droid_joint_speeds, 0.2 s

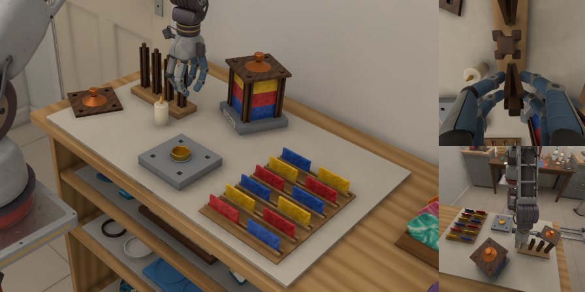R joints -13 50 87 0 44 13, 827 142 957, -1 0 -100, 100 0 -1, 20, tips 19 -16 147, 18 20 146, -18 17 147, -18 -20 146. Torso joints 533. Camera -44 -733 1624, 62 54 -57, 68 -73 5

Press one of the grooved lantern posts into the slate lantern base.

[0.00, 0.05, 0.01, 0.00, -0.06, 0.00, 0.91, 0.000, 0.016, 0.000, 0.000, -0.011, 0.000, 0.000, -0.014, 0.000, 0.000, 0.011, 0.000, 0.000]
